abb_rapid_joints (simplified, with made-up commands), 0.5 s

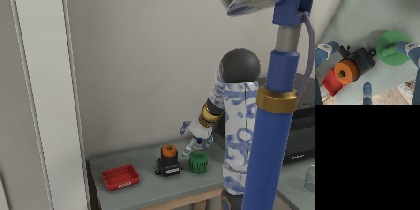R joints 17 11 -20 126 47 28 108, 460 -207 987, 48 -1 -88, -88 5 -48, 108, tips 0 -61 146, 54 31 147, -54 31 146. Torso joints 528. Base. Camera -265 539 1622, 72 -57 -41, -62 -79 0
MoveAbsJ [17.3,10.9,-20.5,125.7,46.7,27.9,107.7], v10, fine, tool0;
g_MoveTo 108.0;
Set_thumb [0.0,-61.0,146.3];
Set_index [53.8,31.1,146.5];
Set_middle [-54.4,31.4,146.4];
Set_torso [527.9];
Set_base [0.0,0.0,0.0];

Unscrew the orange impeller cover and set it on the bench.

MoveAbsJ [-3.4,18.9,-28.0,106.2,14.9,50.4,155.5], v200, fine, tool0;
g_MoveTo 82.5;
Set_thumb [0.0,-49.3,146.3];
Set_index [41.1,23.9,146.3];
Set_middle [-40.8,23.9,146.6];
Set_base [-0.1,-0.1,0.0];
